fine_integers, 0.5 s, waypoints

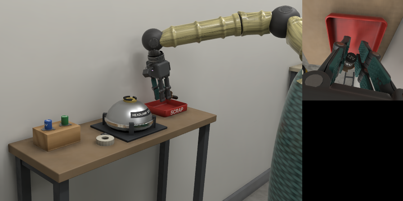R 818 -39 73, 1 -26 -96, 100 2 1, 21. Camera -342 824 466, 79 -55 -28, -56 -83 5
81838,-3900,7312,20525,20995,-2687,2052

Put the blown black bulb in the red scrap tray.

81825,-3936,3664,20525,20993,-2689,1568
